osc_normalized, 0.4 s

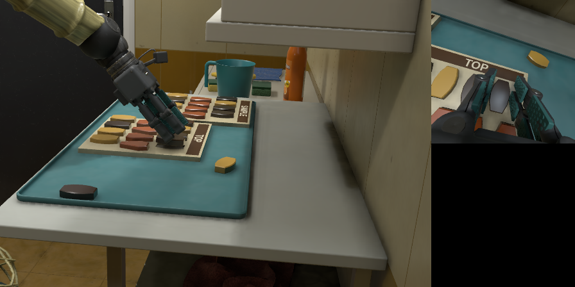R 786 -109 58, 65 10 -76, 15 -99 0, 34. Camera 1108 -1146 390, -20 92 -32, 97 23 5

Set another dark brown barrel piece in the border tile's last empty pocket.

[-0.002, -0.006, -0.024, -0.008, 0.070, 0.000, 0.56]
